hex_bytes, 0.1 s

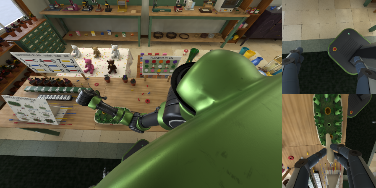R -333 685 335, -10 100 0, -2 0 -100, 4, tips 0 -12 145, 12 11 146, -12 8 146. L -259 1107 -151, 6 89 45, 98 3 -17, 126, tips 0 75 145, 12 -74 147, -12 -74 147. Base. Head -42 57. Camera 1811, 0 85 53, 100 0 0

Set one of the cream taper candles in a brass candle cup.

7F2806808800800800FFF800800800800800800800800800800800800800800800000800800800800800800800800800800800800800800
